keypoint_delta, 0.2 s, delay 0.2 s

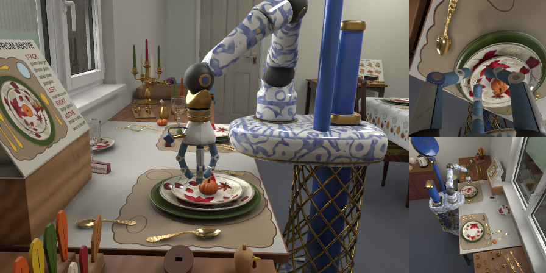R -10 341 904, 1 100 1, -10 -1 99, 32, tips 0 -24 145, 20 11 145, -21 12 145. Base. Camera 457, 0 25 97, 100 -2 0

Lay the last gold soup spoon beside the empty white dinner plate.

R478519416503500502496500492t500502500i498500501m502499501 B500500500
